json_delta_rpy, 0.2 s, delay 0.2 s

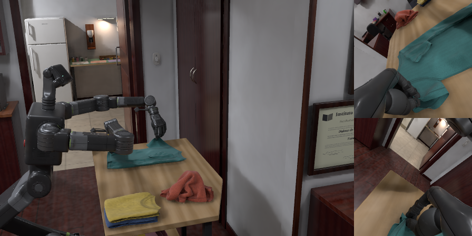R 356 168 24, 1 6 -100, 8 100 6, 0, tips 15 35 123, 21 48 125, 8 47 124, -12 47 122, -28 49 110. L 644 223 56, 3 3 -100, -21 98 2, 0, tips 15 -39 125, 22 -52 126, 5 -46 125, -12 -47 122, -28 -49 109. Base. Camera 210 -1874 834, 25 92 -30, 96 -27 -3

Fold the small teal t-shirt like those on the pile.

{"right": {"position": {"x": -0.5, "y": -3.6, "z": 3.7}, "rotation": {"roll": 1.6, "pitch": -0.3, "yaw": -0.1}}, "left": {"position": {"x": -0.7, "y": -13.7, "z": 13.1}, "rotation": {"roll": 1.6, "pitch": -0.7, "yaw": -1.4}}}
